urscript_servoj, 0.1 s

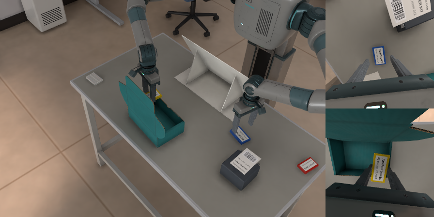R joints 92 35 -106 94 -89 75 -107, 637 -193 114, -1 0 -100, -23 -97 0, 54. L joints 88 48 -111 130 -106 74 -21, 444 219 77, 0 0 -100, 96 -28 0, 81. Torso joints 767. Base. Camera 1396 643 1285, -48 -47 -75, -71 71 1
servoj([1.6024, 0.6025, -1.8551, 1.6420, -1.5556, 1.3033, -1.8738]) # right
rq_move(147) # right
servoj([1.5302, 0.8354, -1.9317, 2.2745, -1.8564, 1.2918, -0.3685]) # left
rq_move(94) # left
set_torso([0.767])
set_base([0.000, 0.000, 0.0000])

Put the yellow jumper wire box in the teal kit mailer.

servoj([1.5506, 0.4978, -1.8699, 1.4860, -1.5642, 1.2563, -1.9996]) # right
rq_move(159) # right
servoj([1.5320, 0.8356, -1.9305, 2.2761, -1.8543, 1.2927, -0.3678]) # left
set_torso([0.766])
